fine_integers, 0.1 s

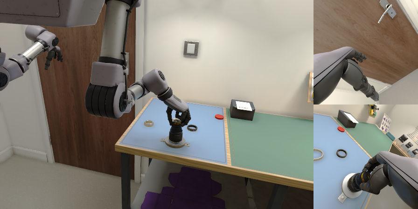R 254 -371 101, 1 -1 -100, 26 -96 1, 31, tips 11 23 124, 22 67 125, 5 69 126, -12 42 56, -28 39 51. L 419 354 252, 17 30 -94, -98 -2 -18, 96, tips 15 12 123, 26 -105 124, 5 -106 125, -16 -106 122, -40 -102 103. Base. Camera -575 -470 544, 89 21 -40, 25 -97 5
25353,-37094,10139,31074,4167,137,3068,1065,2252,12420,2227,6703,12507,500,6938,12560,-1170,4213,5607,-2755,3925,5092,41946,35358,25229,-20248,19334,1232,9600,1502,1199,12308,2592,-10543,12444,500,-10619,12530,-1612,-10635,12168,-3972,-10202,10318,0,0,0

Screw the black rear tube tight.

25147,-37179,10044,31414,1052,70,1530,1988,5788,11142,2127,5103,12006,500,5049,11763,-1159,4214,5601,-2742,3971,5055,41893,35330,25199,-20257,19347,1233,9600,1499,1198,12309,2592,-10542,12444,500,-10619,12530,-1612,-10635,12168,-3972,-10202,10319,-4,-1,-2
